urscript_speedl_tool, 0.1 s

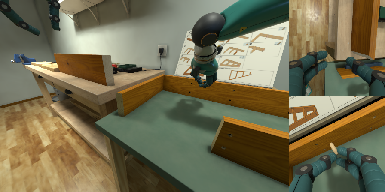R 257 125 416, 42 73 54, 59 23 -77, 0, tips 0 -9 145, 12 9 147, -12 5 145. L -279 -64 323, -1 93 36, 56 -29 78, 36, tips 0 27 146, 12 -26 146, -12 -26 147. Base. Head 0 25. Camera 234, 0 42 91, 100 0 0

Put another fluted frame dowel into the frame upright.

speedl(in_tool([-0.137, -0.073, 0.092, 0.00, 0.08, 0.65]), a=5) # right
rq_move(255) # right
set_thumb([0.000, 0.000, 0.000]) # right
set_index([0.000, 0.000, 0.000]) # right
set_middle([0.000, 0.000, 0.000]) # right
speedl(in_tool([0.000, 0.000, 0.000, 0.00, 0.00, 0.00]), a=5) # left
rq_move(181) # left
set_thumb([0.000, 0.000, 0.000]) # left
set_index([0.000, 0.000, 0.000]) # left
set_middle([0.000, 0.000, 0.000]) # left
set_base([0.000, 0.000, 0.00])
set_head([0.00, 0.00])
